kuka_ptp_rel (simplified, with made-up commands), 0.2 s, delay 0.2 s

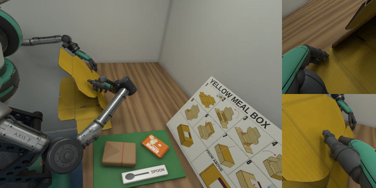R joints 55 23 -43 87 100 -89 -32, 424 9 862, -51 20 -84, 5 98 21, 0, tips 64 96 80, 23 80 105, 5 84 111, -13 78 106, -31 69 91. L joints -19 56 29 118 82 -61 -9, 425 353 817, -3 -25 -97, -95 31 -5, 96, tips 15 12 122, 21 -106 124, 4 -107 125, -12 -107 121, -28 -104 102. Torso joints 191. Base. Camera 319 -631 1350, 40 71 -58, 91 -40 13

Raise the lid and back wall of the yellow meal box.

R: PTP_REL {A1 -0.02, A2 0.03, A3 0.07, A4 -0.12, A5 -0.06, A6 0.13, A7 -0.19}
L: PTP_REL {A1 0.06, A2 0.05, A3 -0.08, A4 -0.04, A5 -0.01, A6 0.02, A7 0.03}
L: GRIP(88.4)
L: SET_middle({middle_x 0.2, middle_y 0.9, middle_z 0.0})
